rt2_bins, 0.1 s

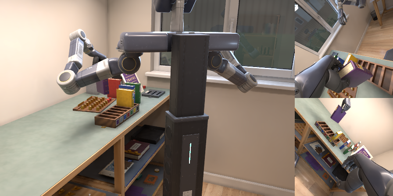R 385 -296 264, 14 0 -99, 46 88 7, 42, tips 15 18 124, 21 75 125, 4 75 125, -12 76 122, -28 78 109. L 411 301 293, 11 -4 -99, -28 96 -7, 14, tips 16 -26 124, 17 -67 126, 7 -45 63, -10 -43 56, -22 -42 51. Base. Camera -1167 517 590, 92 -29 -28, -30 -95 2

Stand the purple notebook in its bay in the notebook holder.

0 128 128 128 128 128 128 143 128 128 128 128 128 128 128 128 128 128 128 128 128 128 128 123 120 132 128 129 123 255 128 128 128 128 128 128 128 128 128 128 128 128 128 128 128 128 128 128
